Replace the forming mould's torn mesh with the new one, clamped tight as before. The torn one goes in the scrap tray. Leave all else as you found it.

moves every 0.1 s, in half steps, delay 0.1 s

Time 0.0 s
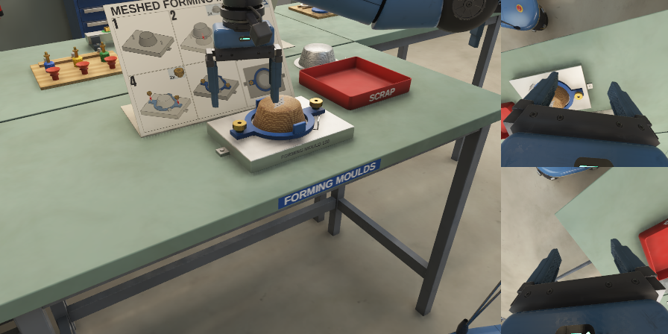C533 R648580516500600500401500487094e697529453 L494574424500600500401500487094e571528409

hold
B500502504
B501507514
B503514528
B504521541
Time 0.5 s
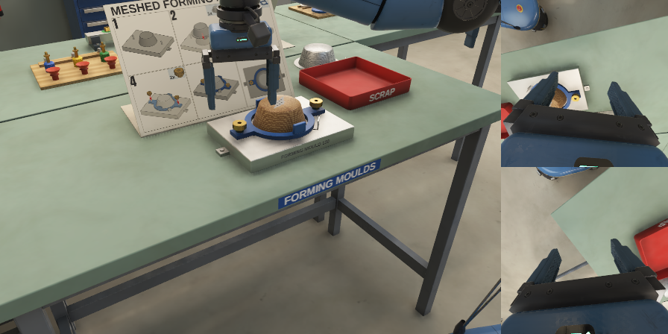C533 R643580515500600500401500484094e694529453 L491573418500600500401500484094e569528407

B504527552
B505531560
B505534567
B505536571
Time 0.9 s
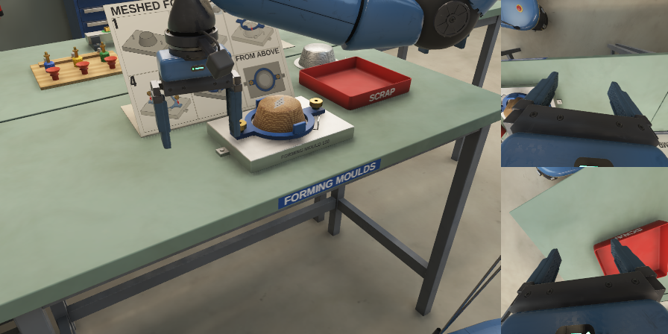C533 R602581506500600500407500464094e664529455 L473574381500600500406500465094e552528384

B505536572
B505534570
B505532565
B505529557
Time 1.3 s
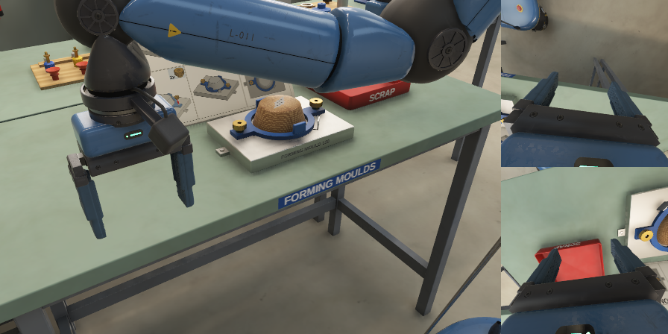C533 R567580489500600500415500447094e641529452 L464574342500600500415500447094e542528364

B504524548
B503517535
B502511522
R508498504 B501505510
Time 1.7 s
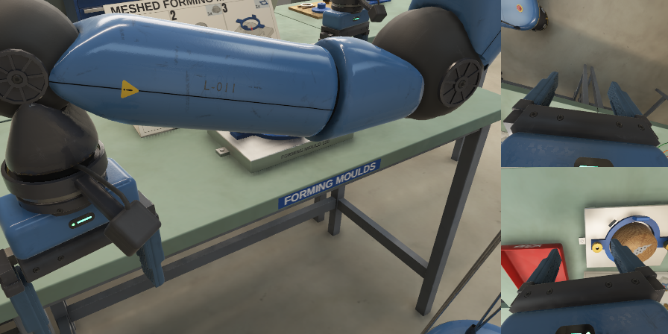C533 R544580474501600500423501437094e621529447 L461575314500600500423501437094e536528344

B504500507
B510499513
B516500523
B522500531
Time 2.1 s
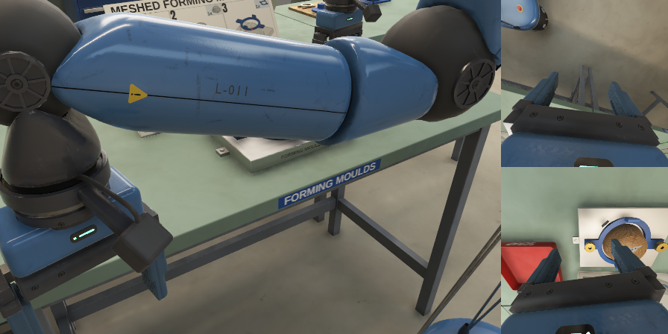C533 R539580472500600500426500433094e614529448 L464573309500600500426500433094e535528341

B527500537
B530501543
B532501546
B533500547
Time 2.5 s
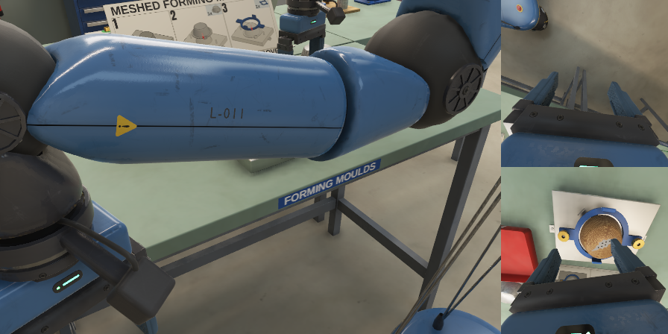C533 R517580468500600500435500424094e596529454 L464574297500600500435500424094e532528338

B532500546
B529501542
B525501536
B520500530
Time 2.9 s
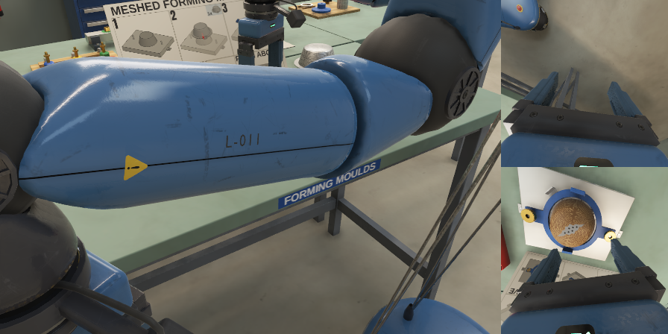C533 R498581462500600500446500416094e578529458 L468574285500600500446500416094e529528334

B515500522
B508500512
hold
hold
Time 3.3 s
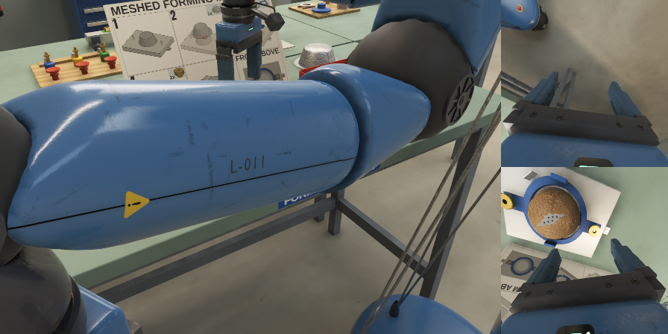C533 R491581459500600500450500414094e572529459 L469574281500600500449500414094e529528333

hold
hold
hold
hold
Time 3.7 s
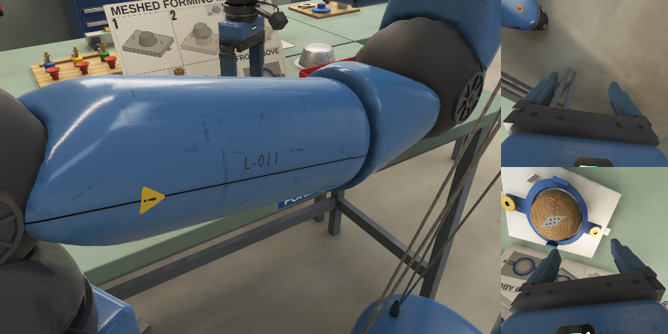C533 R492580459500600500450500414094e572529459 L470574281500600500449500414094e529528333

hold
hold
hold
R507500502500508500460 L504500520500510500460
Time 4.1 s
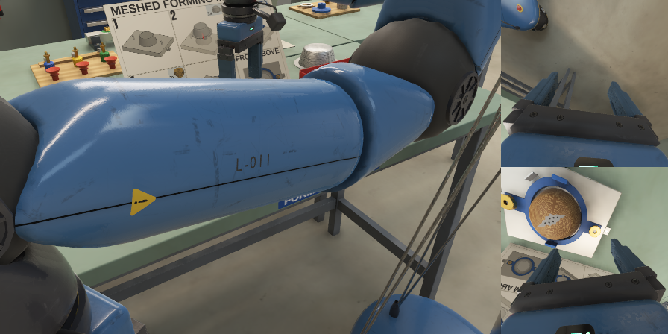C533 R492580459500600500449500414094e572529459 L469574281500600500449500414094e529528333

R509502503500516500460 L505504541500522500460
R513504506500524500460 L507506561500532500460
R516504510500530500500 L510506577500540500500
R521506512500536500465 L512508589500548500460
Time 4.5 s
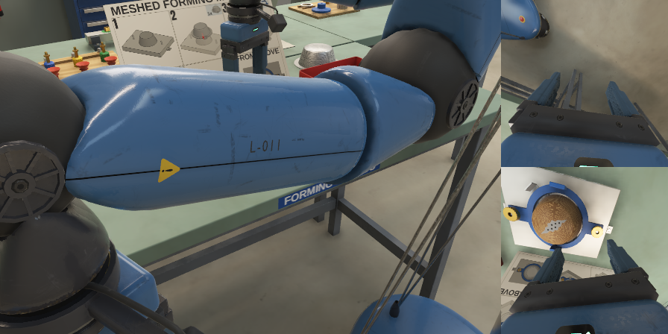C533 R494581460500600500437500422074e574530459 L471575291500600500434500425080e532532338

R525506513500540500500 L512510597500552500473
R527506512500542500500 L513510599502552499500
R526506510500544500500 L513510599502552499500
R525506511500544500500 L513512599500554500500
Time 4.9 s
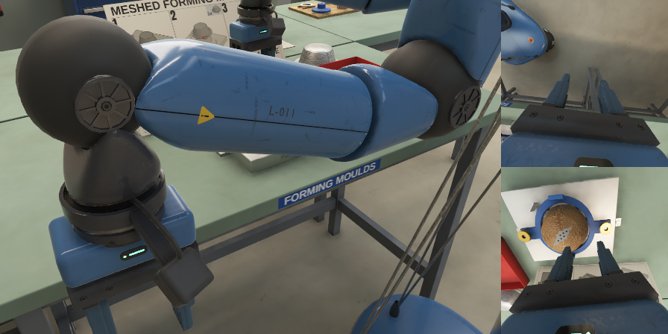C533 R500583463500600500416500445046e578533460 L473577313500600500410500457054e540538350

R525508511500544500500 L511512599500554500500
R525506511500544500500 L511510599502552499500
R525506513500544500500 L513510599502552499500
R525506513500544500500 L513510601502554499500
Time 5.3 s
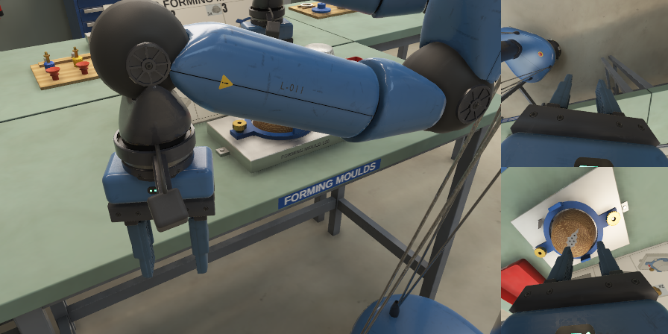C533 R506584466500600500402500481046e585536461 L476580338500600499400500502045e550541361

R526508510500542500500 L513510599502554499500
R526508510500544500500 L513512599502552499500
R525506511500544500500 L511510599502552499500
R525506511500542500500 L511510599502554499500
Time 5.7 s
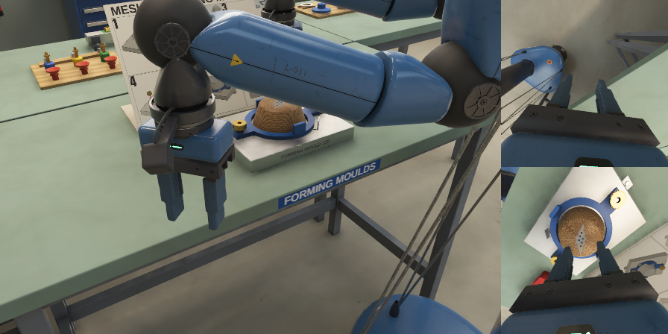C533 R511586468500600500401500511046e589537461 L479582357500600499407501538045e555542364

R525506511500544500500 L511512599501554502500
R525506511500544500500 L512512601501552502500
R525506511500544500500 L512510601502552499500
R525508513500544500500 L511510599502554499500
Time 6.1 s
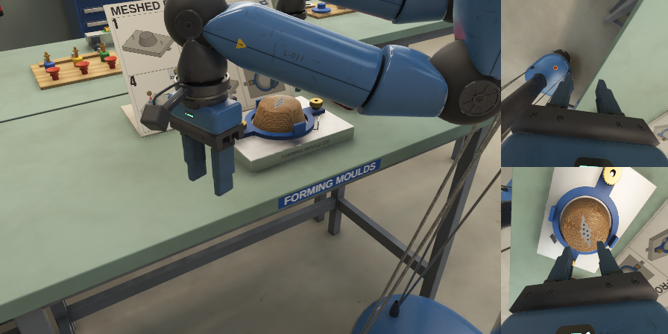C533 R517587471500600500412500548046e596540461 L482585383500600499435501576045e558543367

R525508513500544500500 L509510600502554499500
R525506511499542498500 L509510600502552499500
R525506511499542498500 L511510599502552499500
R525508511500544500500 L511508599502552499500
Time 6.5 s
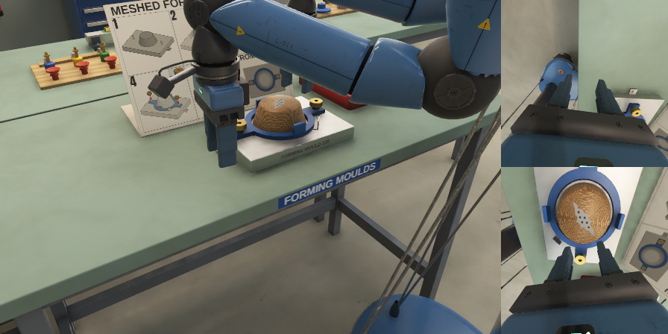C533 R523589473500600500433501575046e601541461 L485588405500600499471501596045e555542371

R526508510502544499500 L509508600502552499500
R525506511502544499500 L510510602503554501500
R525506513500544500500 L512510601503554501500
R525506511500542500500 L511510599502552499500
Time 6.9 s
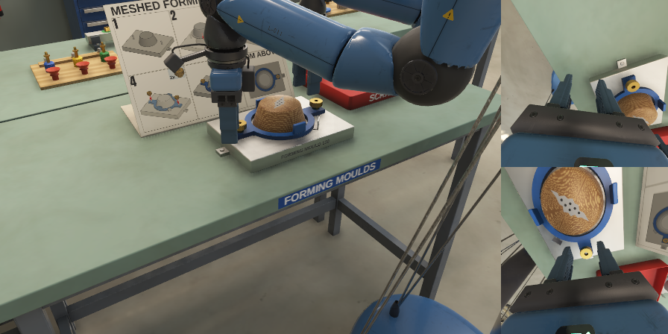C533 R528591476500600500463500593046e606542461 L487590427500600499513501599045e550541378

R524506509500540500500 L509508600502552499500
R520506510500534500500 L508508590502546499500
R518504509500530500500 L508506577502540499500
R512502505500522500500 L506504557502530499500
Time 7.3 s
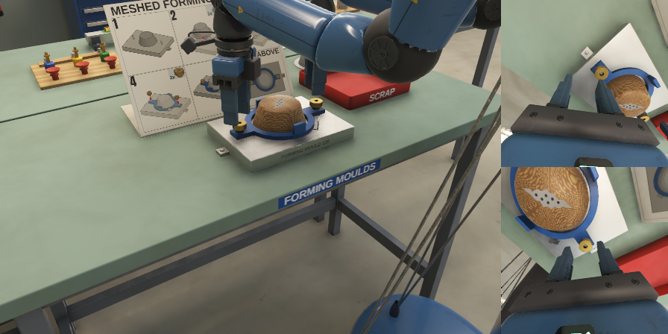C533 R533592478500600500490500599046e611542461 L489592447500600500547500588045e544537389

R509502501500514500500 L504502539500520500500
R504500501500508500500 L500502521501512502500
L500500506
R500500500 L500498500502500499500
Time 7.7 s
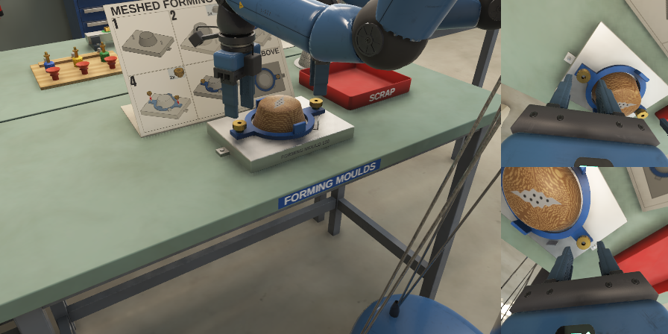C533 R534592479500600500497500600046e612543460 L490593453500600500556501583045e543536392

hold
hold
R499526498 L499528498500498500500
R499550498 L499552496
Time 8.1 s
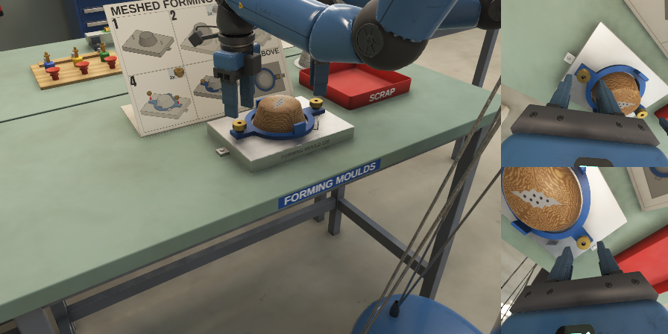C533 R534593479500600500497500600046e611543461 L490593453500600500556500583045e543536392

R499548498 L497548497
R499532498 L497532499
R499516498 L500516500
hold
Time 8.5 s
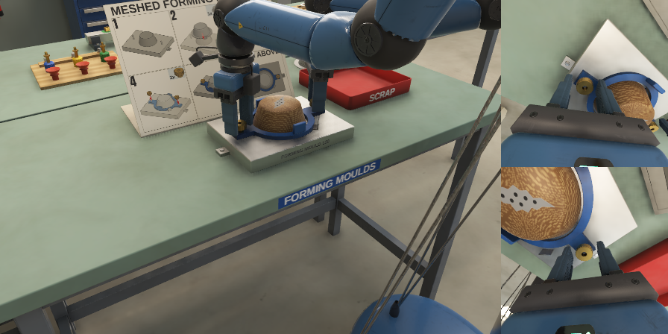C533 R534603478500600500497500600046e612543460 L489603452500600500555500583045e542535393

hold
hold
R500500500500496500460 L502498499500496500460
R498500501500494500460 L502498499500494500460
R498500501500488500460 L500500500500488500460
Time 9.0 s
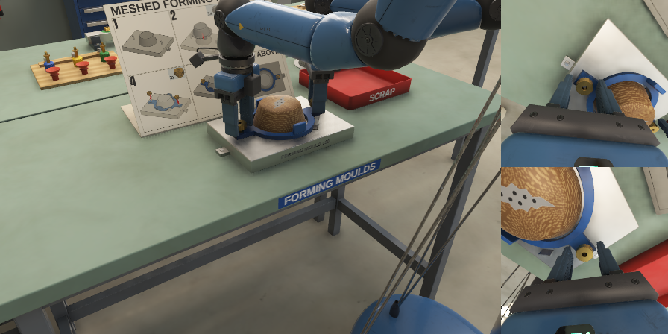C533 R534603478500600500495500600046e612543460 L490603452500600500554500584045e542536392

R500500500500476500500 L500500500500476500500
R500498500500440500460 L500498500500440500460
R500498500500402500470 L500498500500402500500
R500498500500386500500 L500498500500386500500
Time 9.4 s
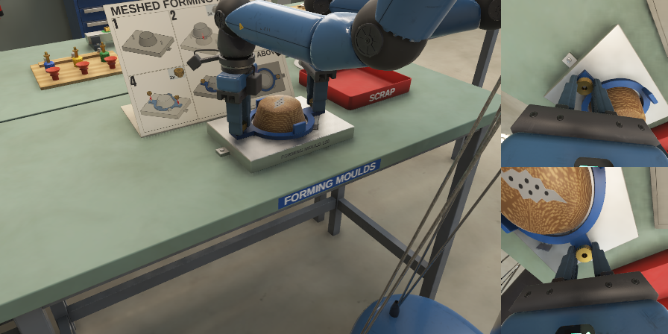C533 R533603478500600500470500596029e611543460 L490603452500600500532500595029e542536392

R500498500500384500500 L500498500500384500500
R500498500500384500500 L500498500500384500500
R500498500500384500500 L500498500500384500500
R500498500500384500500 L500498500500384500500
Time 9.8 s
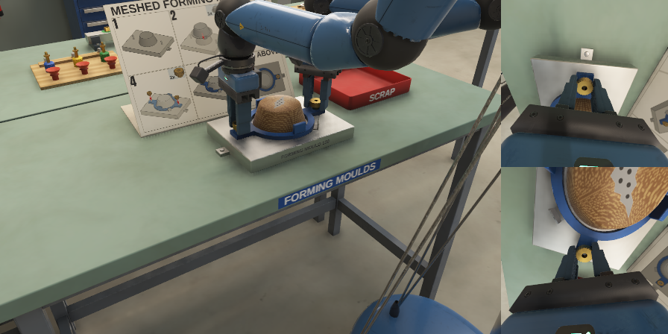C533 R533603478500600500404500527028e611543460 L490603452500600500437500578029e542536392

R500498500500384500500 L500498500500384500500
R500498500500384500500 L500498500500384500500
R500498500500384500500 L500498500500384500500
R500498500500384500500 L500498500500384500500
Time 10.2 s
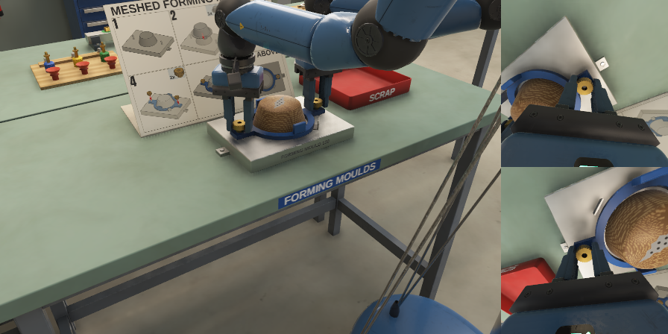C533 R534603478500600500413500451028e612543460 L490603452500600500401500511029e542536392

R500498500500384500500 L500498500500384500500
R500498500500384500500 L500498500500384500500
R500498500500384500500 L500498500500384500500
R500498500500384500500 L500498500500384500500
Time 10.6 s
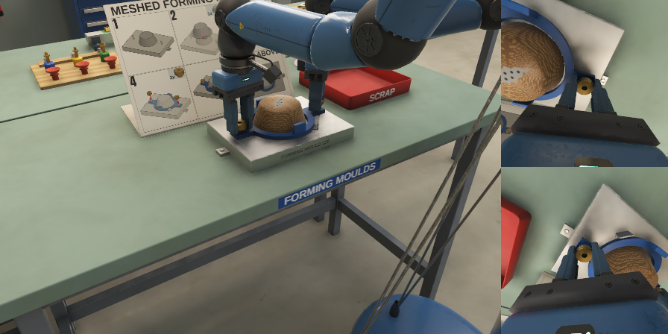C533 R534603478500600500495500400028e612543460 L490603452500600500438500422029e542536393

R499498498500384500500 L500498500500384500500
R499498498500384500500 L500498500500384500500
R499498498500384500500 L500498500500384500500
R499498498500384500500 L500498500500384500500
